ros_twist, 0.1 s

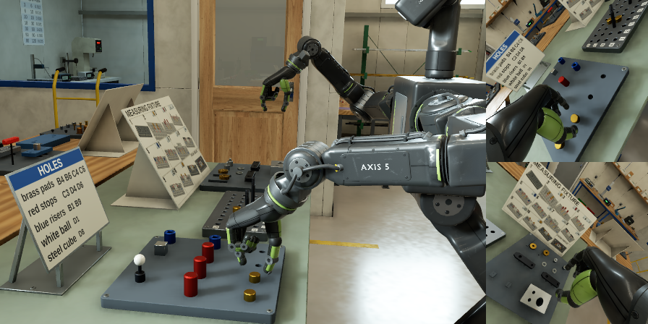R 431 -403 223, 0 0 -100, 100 9 0, 28, tips 15 17 124, 15 76 125, 6 44 75, -10 40 66, -21 39 60. L 389 389 37, 0 0 -100, -90 44 0, 22, tips 15 -20 125, 15 -73 125, 6 -43 74, -10 -40 66, -21 -39 60. Base. Camera 296 1172 399, 14 -96 -22, -99 -15 2

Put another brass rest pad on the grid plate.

right_twist: {linear: {x: 0.000, y: 0.000, z: 0.000}, angular: {x: 0.00, y: 0.00, z: 0.00}}
right_gripper: {position: 0.029}
right_thumb: {thumb_x: 0.000, thumb_y: 0.000, thumb_z: 0.000}
right_index: {index_x: 0.000, index_y: 0.000, index_z: 0.000}
right_middle: {middle_x: 0.000, middle_y: 0.000, middle_z: 0.000}
right_ring: {ring_x: 0.000, ring_y: 0.000, ring_z: 0.000}
right_little: {little_x: 0.000, little_y: 0.000, little_z: 0.000}
left_twist: {linear: {x: 0.005, y: -0.005, z: -0.044}, angular: {x: 0.00, y: 0.00, z: 0.04}}
left_gripper: {position: 0.015}
left_thumb: {thumb_x: 0.000, thumb_y: -0.030, thumb_z: 0.000}
left_index: {index_x: 0.000, index_y: 0.018, index_z: 0.005}
left_middle: {middle_x: 0.000, middle_y: 0.000, middle_z: 0.000}
left_ring: {ring_x: 0.000, ring_y: 0.000, ring_z: 0.000}
left_little: {little_x: 0.000, little_y: 0.000, little_z: 0.000}
cmd_vel: {linear: {x: 0.000, y: 0.000}, angular: {z: 0.00}}
